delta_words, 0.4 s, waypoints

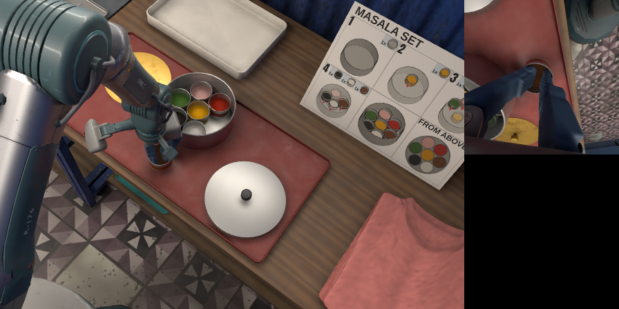R -108 999 500, 0 100 0, -94 0 -34, 12. Base. Camera 1050, 6 89 46, 100 -7 0

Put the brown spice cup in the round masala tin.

R right 25 up 77 away 17 ccw 11 open 3 B500500500
